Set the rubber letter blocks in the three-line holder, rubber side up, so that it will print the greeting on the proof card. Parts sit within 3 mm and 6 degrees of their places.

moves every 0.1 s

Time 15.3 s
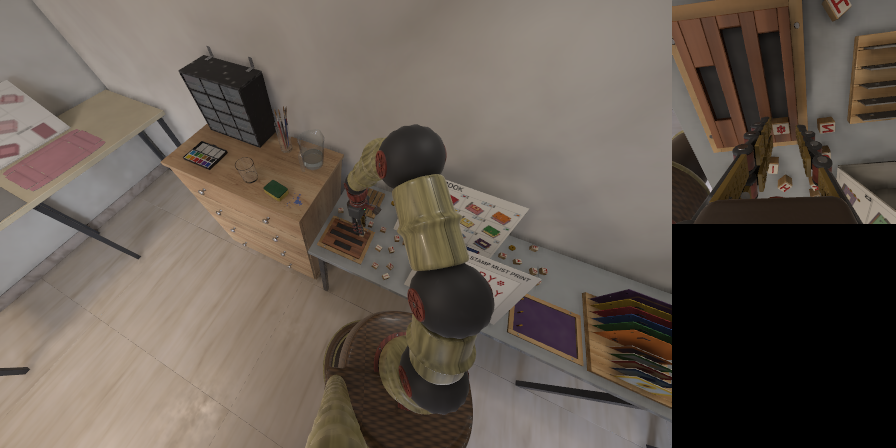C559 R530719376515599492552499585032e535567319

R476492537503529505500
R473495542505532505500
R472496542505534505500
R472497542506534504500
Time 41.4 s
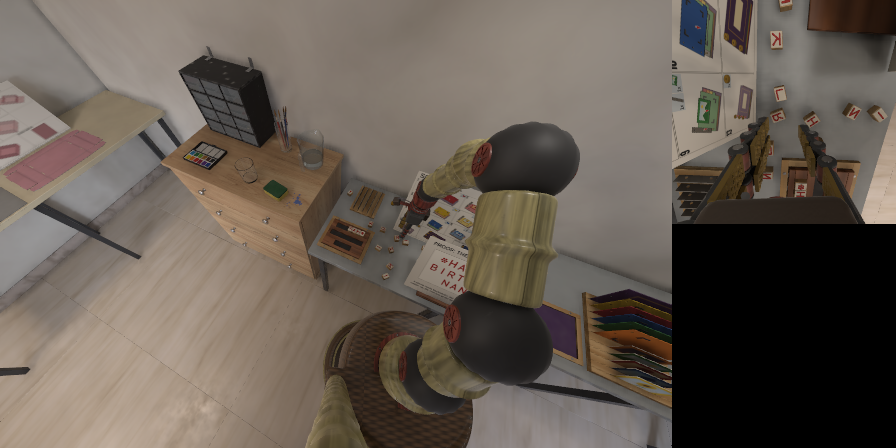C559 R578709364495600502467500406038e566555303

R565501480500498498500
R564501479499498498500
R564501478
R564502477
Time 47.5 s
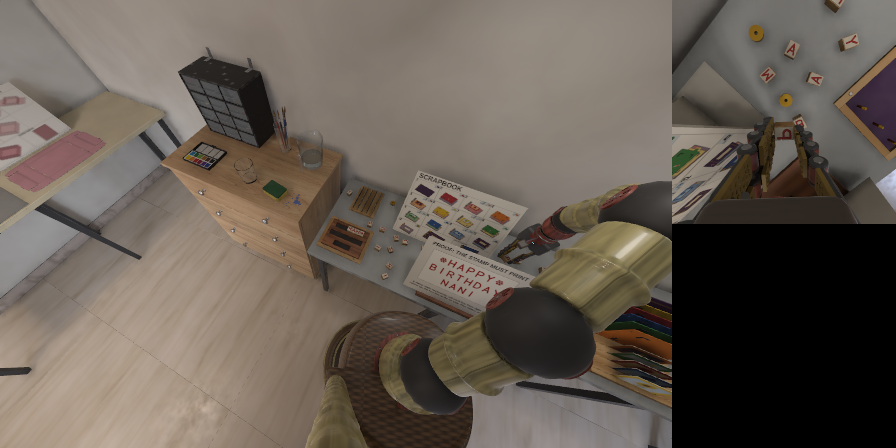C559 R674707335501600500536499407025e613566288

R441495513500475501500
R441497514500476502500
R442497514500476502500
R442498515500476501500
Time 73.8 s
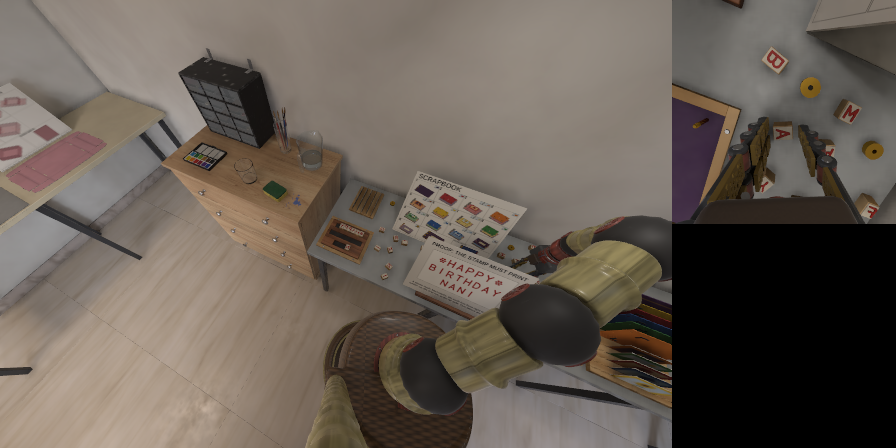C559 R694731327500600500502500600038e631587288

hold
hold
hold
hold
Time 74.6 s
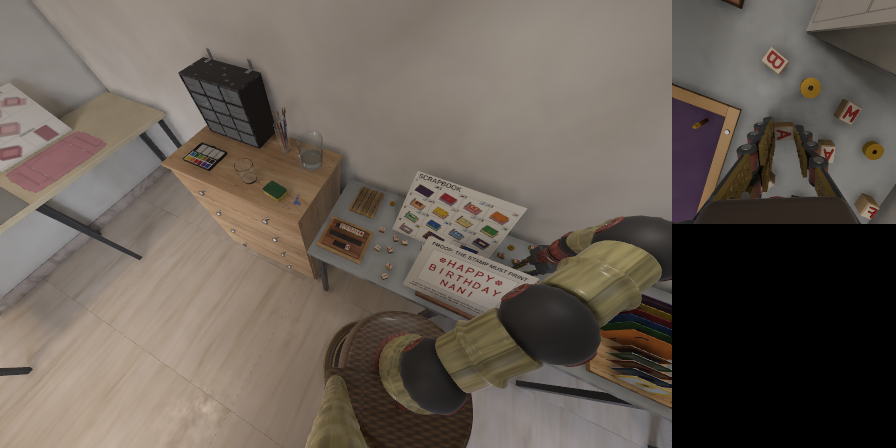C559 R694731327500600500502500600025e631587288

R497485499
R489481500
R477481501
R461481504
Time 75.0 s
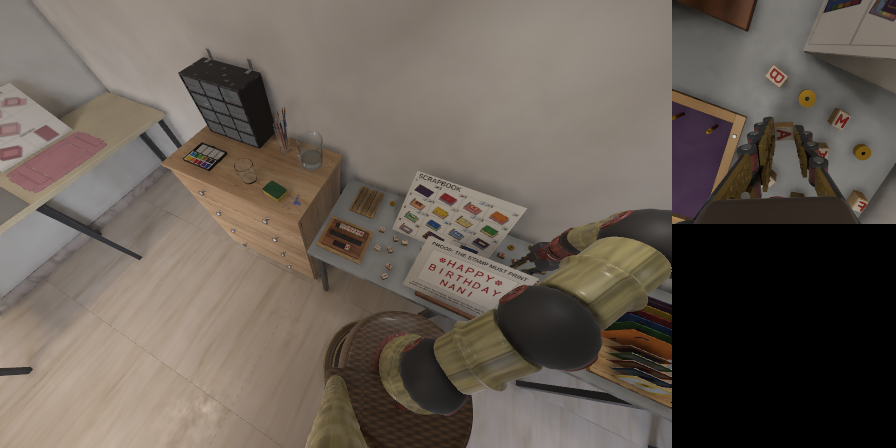C559 R690725327500600500503500600025e627581287

R449479508
R442480513500501500500
R439484517500503501500
R439490522500504501500
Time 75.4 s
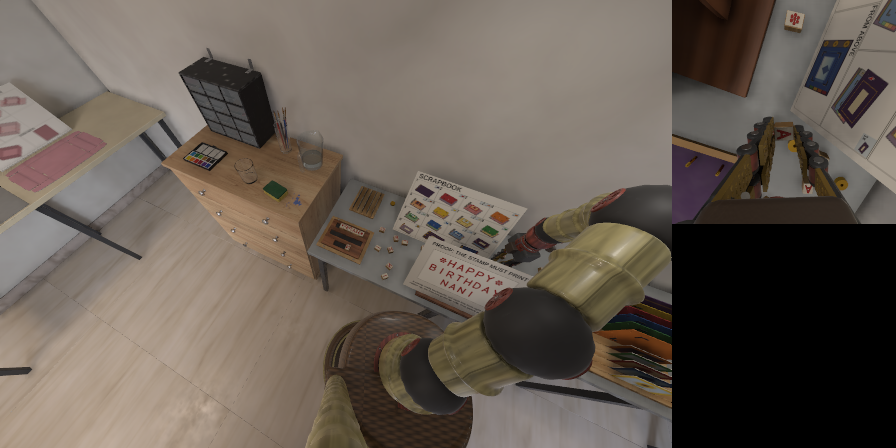C559 R664717333501600500505500600025e614569289

R440494526500505501500
R441497529500505500500
R441498530500506500500
R440499530500506500500
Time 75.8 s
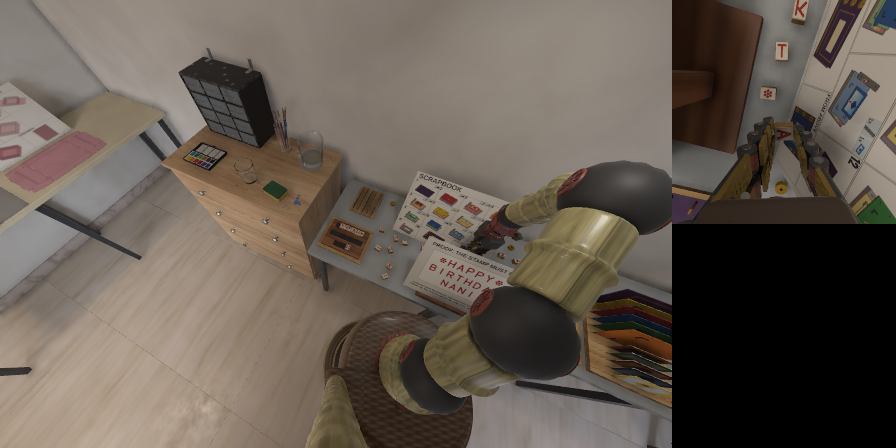C559 R640717345502600499513500599025e600564296

R440499528500506500500
R438499524500505500500
R437498522501504500500
R436497519501503500500
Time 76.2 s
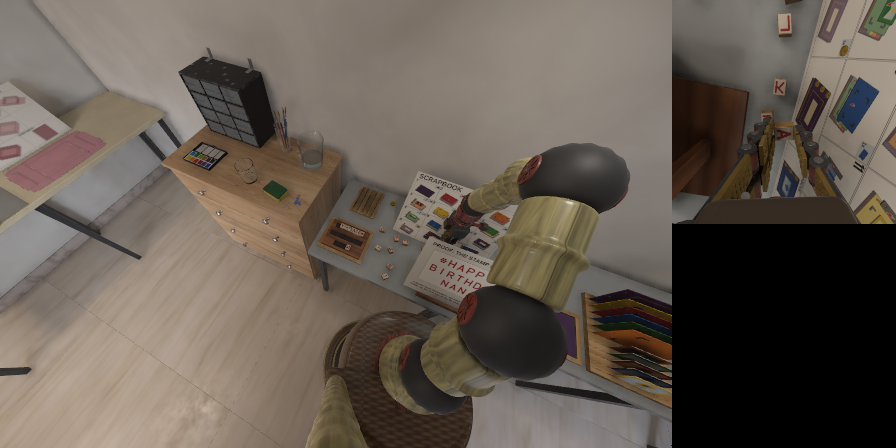C559 R614716355504600499520500598025e586562301

R435496516500502501500
R434495513500502501500
R434495511500503501500
R434495508500503501500
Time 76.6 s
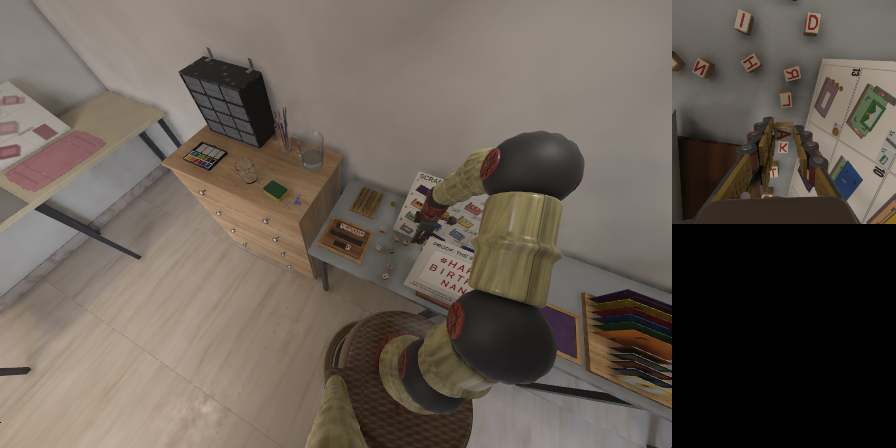C559 R587715360504600499524500597025e571559304

R434496506501503501500
R434498502501504502500
R434500499500505502500
R434501496500506502500
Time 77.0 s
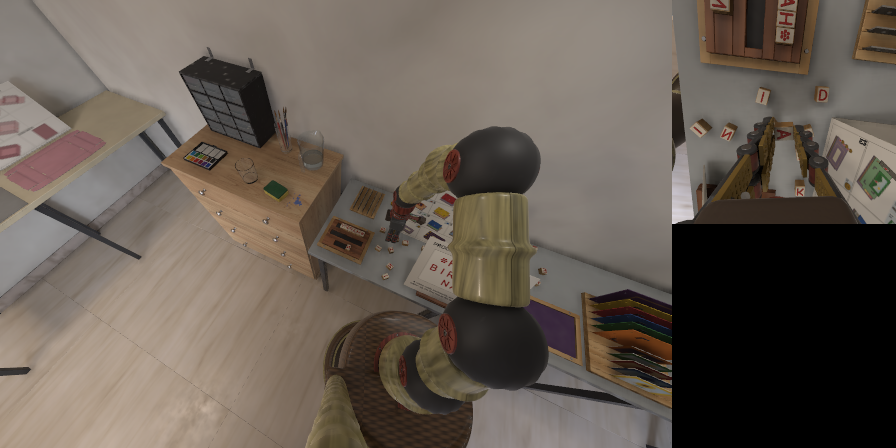C559 R559715361504600499530500596025e557558305

R434503495500507502500
R435503494501507503500
R435504495501506503500
R437504495500506503500
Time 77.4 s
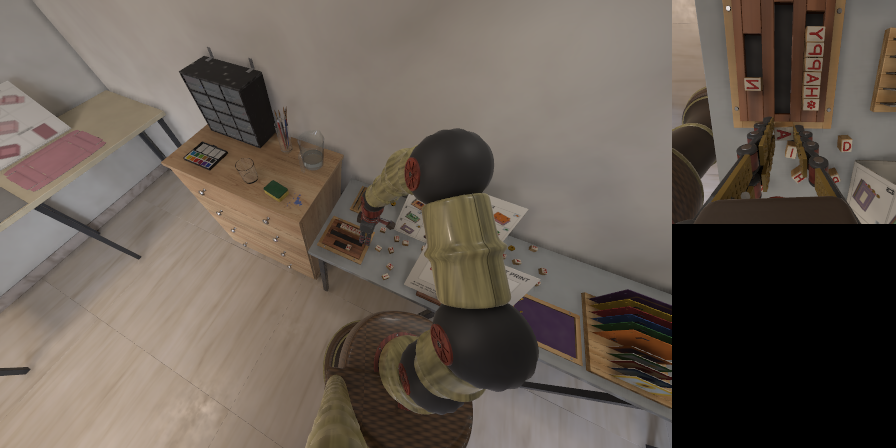C559 R532717359502600500539499592025e543558304

R440504495500505502500
R451504497500504502500
R463505498500503502500
R480508498500502502500
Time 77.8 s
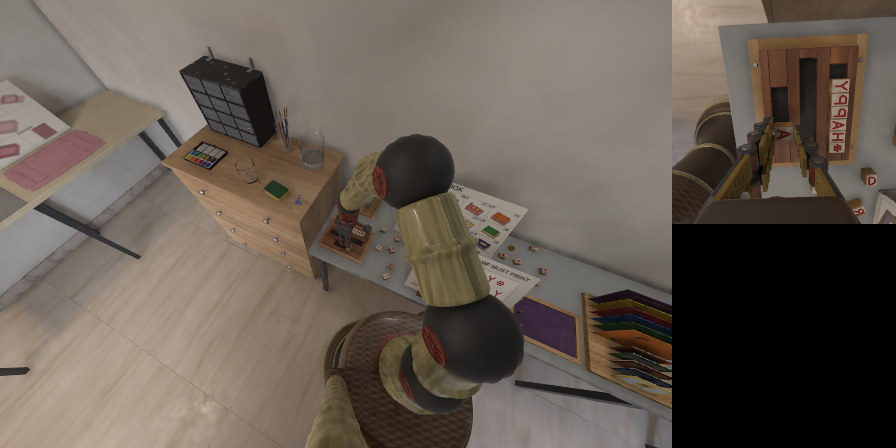C559 R513719357501600500544500590025e532561305

R493509499
R500506500
hold
R500499499
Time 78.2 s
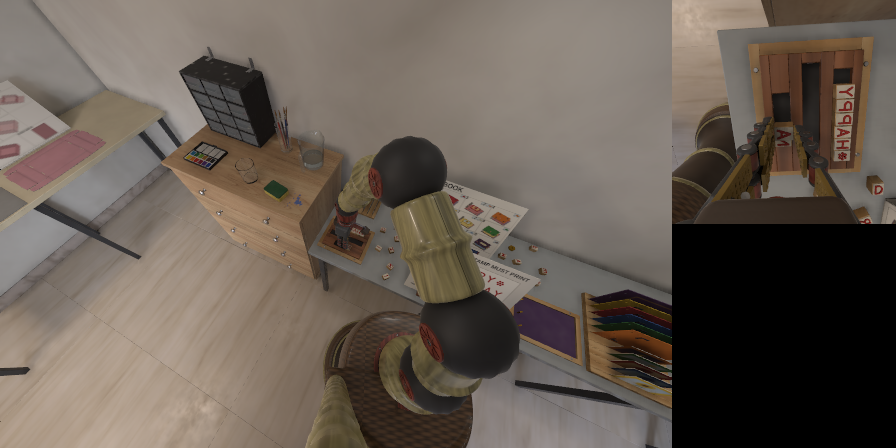C560 R512722357500600500544500590025e530563306

hold
hold
hold
R502498499
R503498499
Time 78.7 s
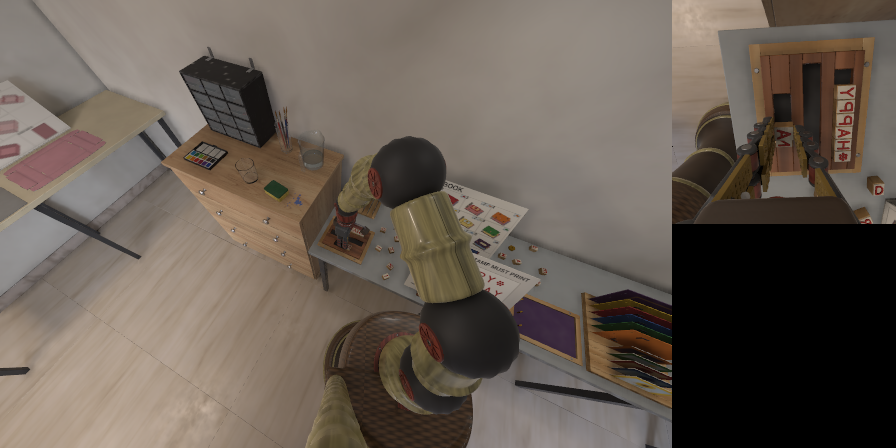C559 R512722357500600500544500590025e531563306

hold
hold
hold
R500499498
R500500497
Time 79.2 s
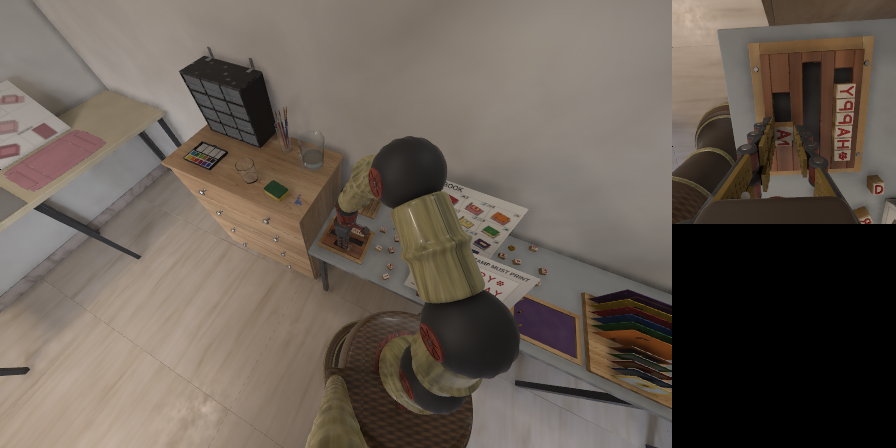C559 R512722357500600500544500590025e531563306

R500501496
R501503497
R501504499
R501504500
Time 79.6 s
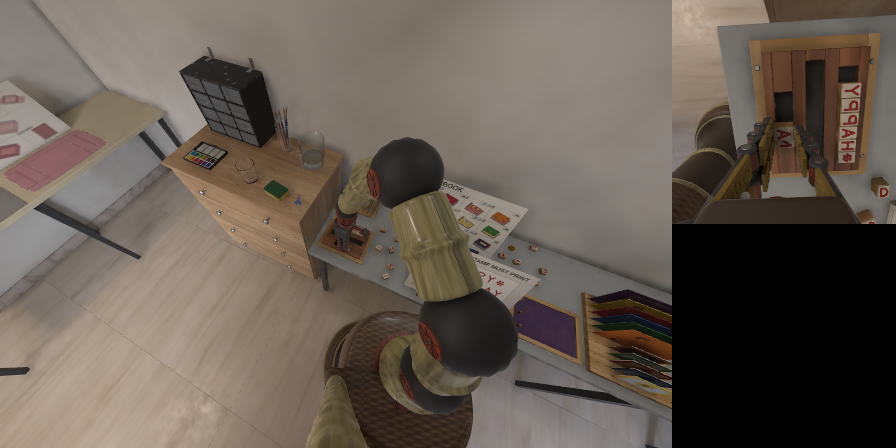C559 R512724357500600500544500590025e530564307

R501503500
R501504499
R500504499
R501504498
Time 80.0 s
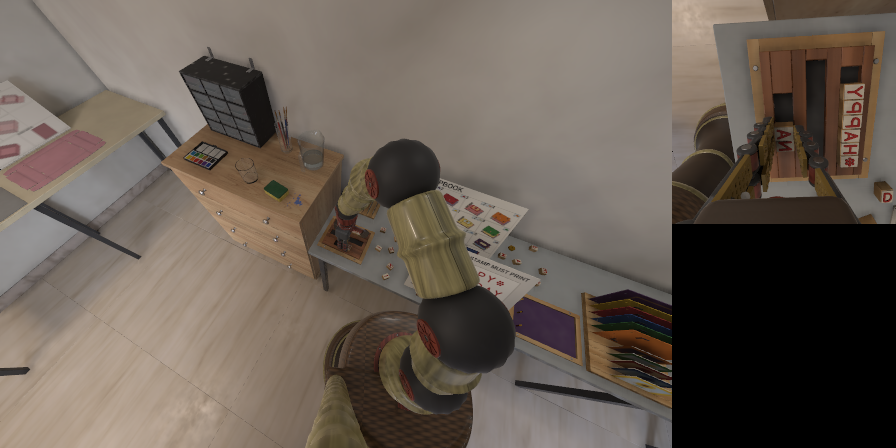C559 R512726357500600500544500590025e530565308

R502504498
R502505498
R501503498
R501501498
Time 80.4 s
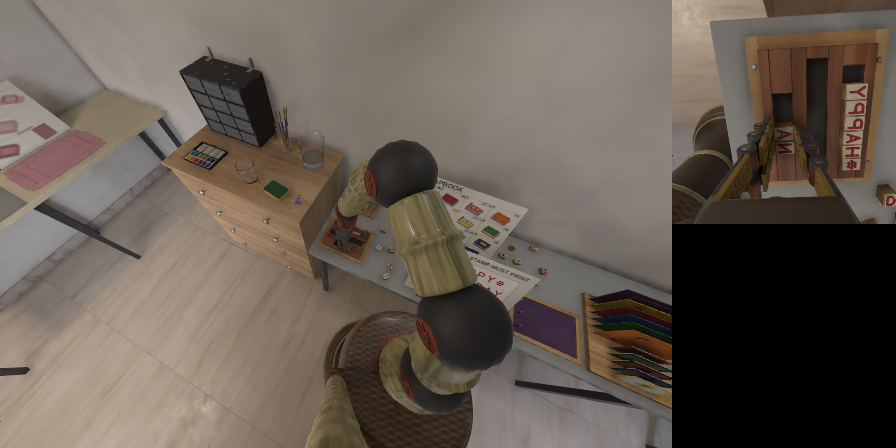C560 R513728357500600500544500590025e530567309

hold
hold
R501498499500500500500
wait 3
R501498499500500500510
R501498499500500500506
hold
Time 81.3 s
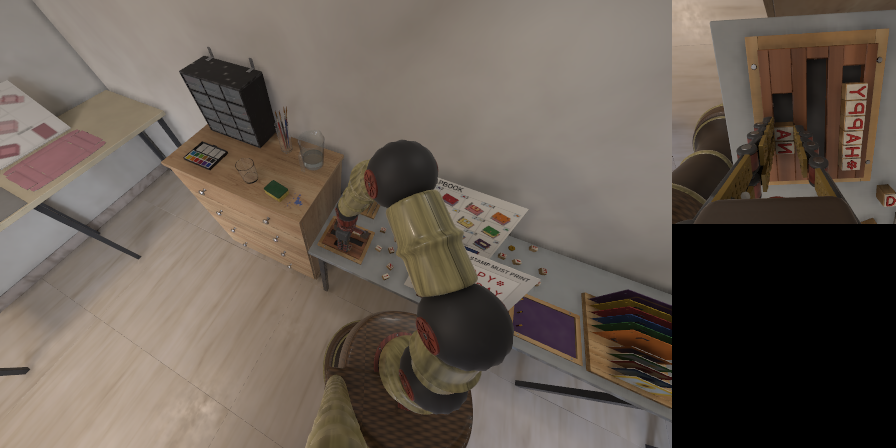C559 R513728357500600500544500590025e530567309

hold
hold
hold
R500498499
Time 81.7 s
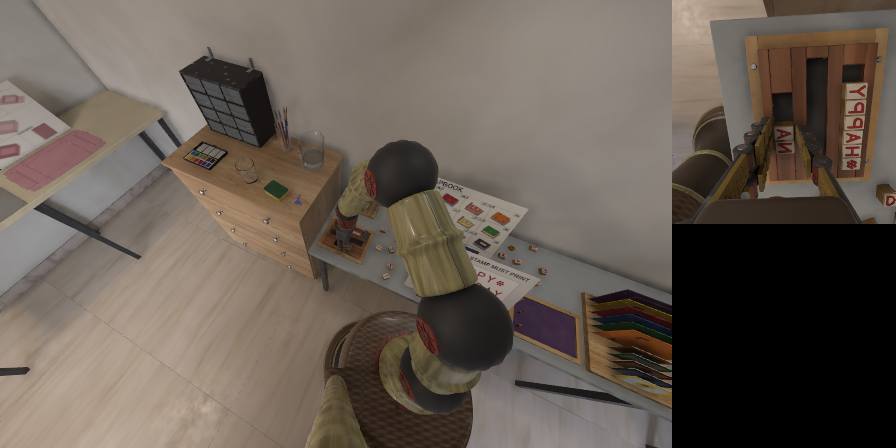C559 R513728357500600500544500590031e530567309

R500492499
R502485498500499500507
R508481496500495500500
R515481492500491500500
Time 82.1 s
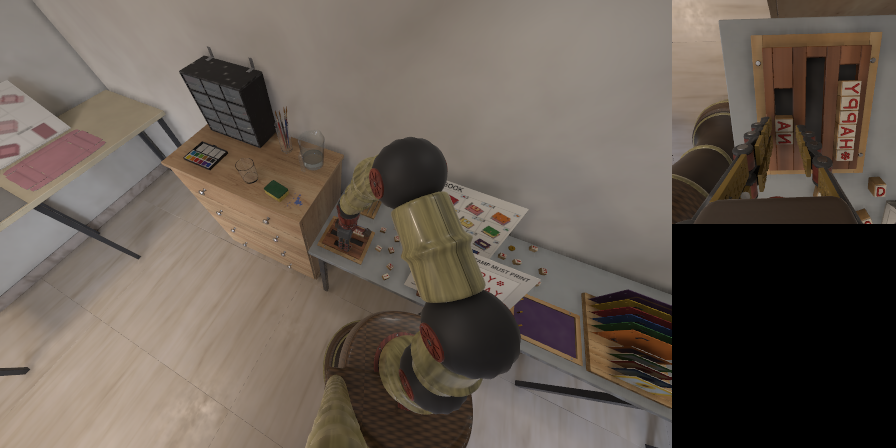C559 R515722356500600500540500592031e531563306

R527483487500483500500
R538486482500475500500
R546492479500470500500
R549495478500467500500
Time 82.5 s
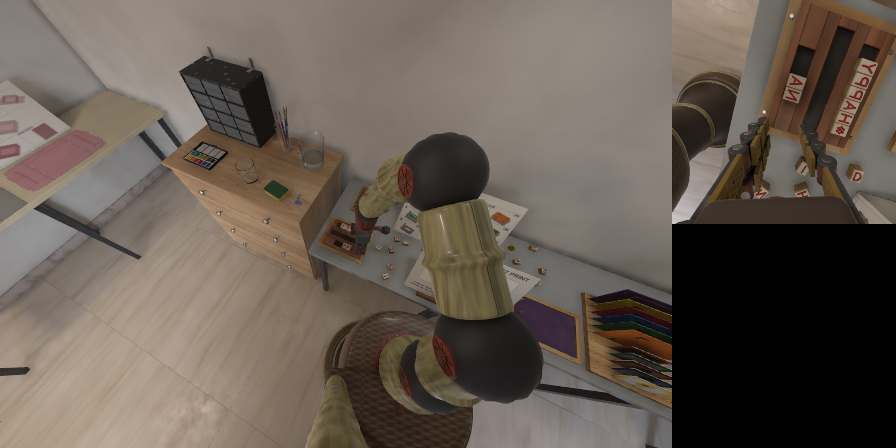C559 R531718349499600500504500600038e540557301

R550497477500466500500
R550497477500467499500
R549499477500467499500
R548501477500468499500
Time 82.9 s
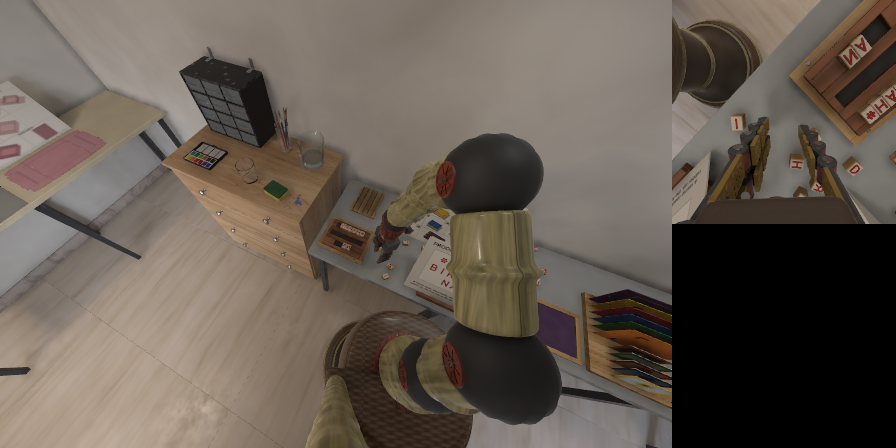C559 R551718340499600500456499590038e551554296

R541507481500473499500
R532511485500479499500
R520515491499487499500
R509515495499494499500
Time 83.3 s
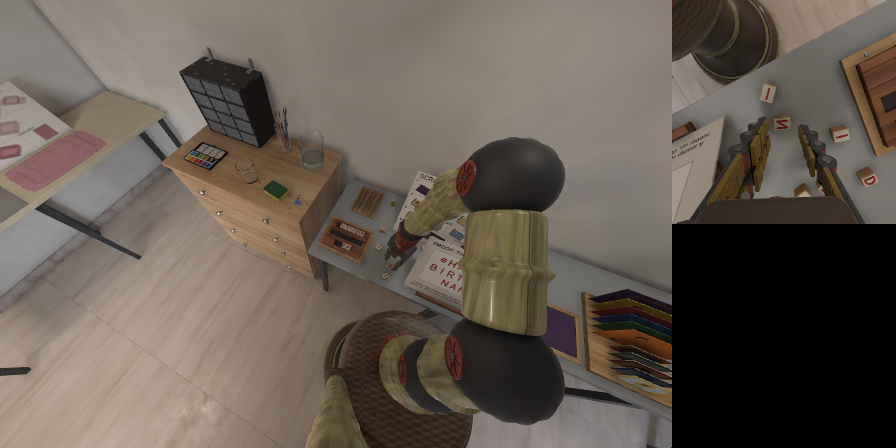C559 R562723335499600500435499576038e559556297

R503509499
hold
R500498498501500499500
hold
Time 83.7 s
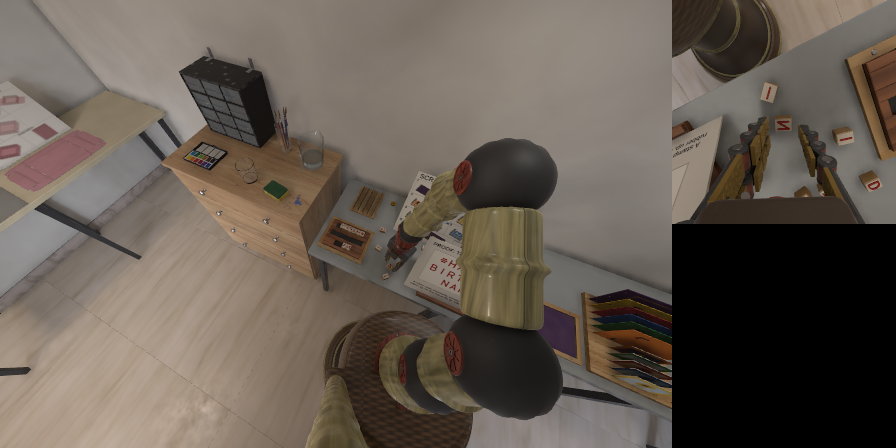C559 R562725335500600500434500575038e559557299

hold
R500504499
R500509499
R500512498
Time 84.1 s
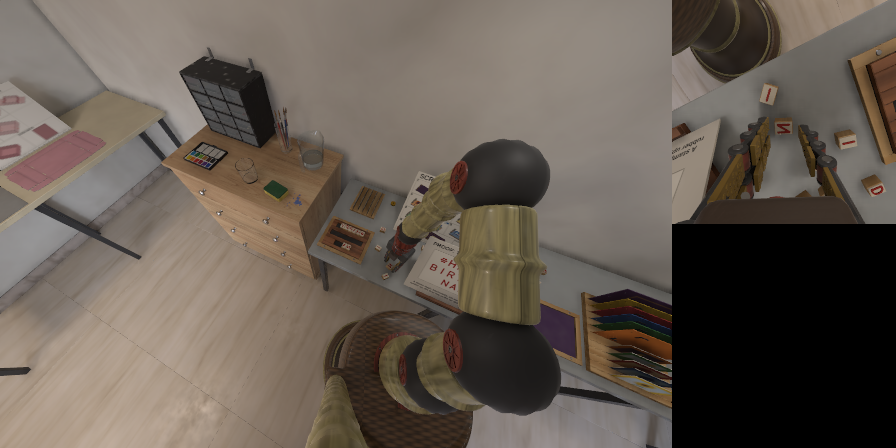C559 R562728335500600500434500575038e559559300

R500511499
R501508499
R501505500500500500482
hold
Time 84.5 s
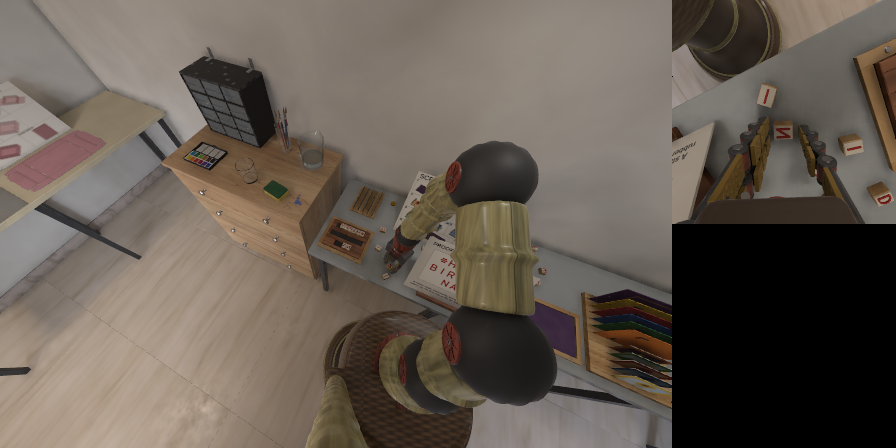C559 R562731335500600500434500575038e559562303

hold
hold
hold
hold
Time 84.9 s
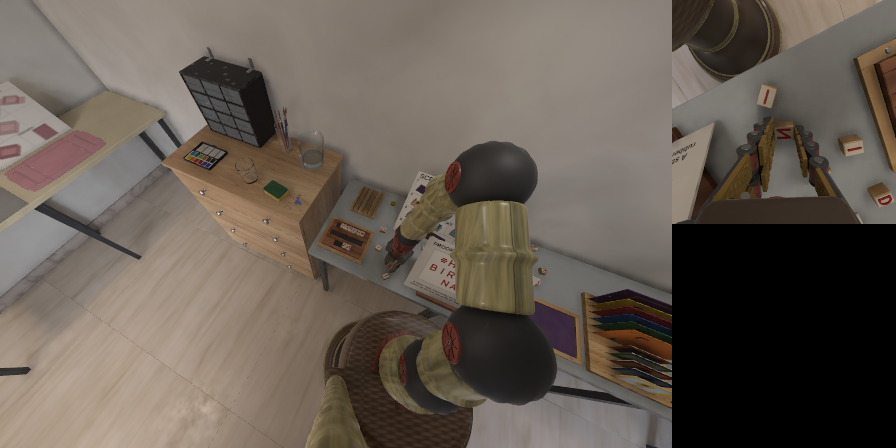C559 R562731335500600500434500575026e559562304

hold
hold
R501498499
R501492499
